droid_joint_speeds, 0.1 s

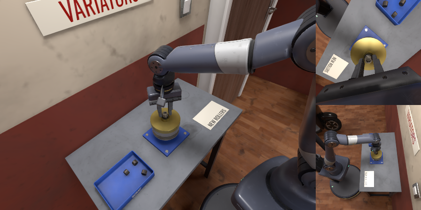R joints -30 32 74 0 74 -130, 480 241 156, 0 0 -100, 35 94 0, 27. Torso joints 467. Camera 108 459 631, 63 -32 -71, -51 -86 -6

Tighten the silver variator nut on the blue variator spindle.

[0.00, 0.01, -0.01, 0.00, 0.01, 0.33, 0.98, 0.000]
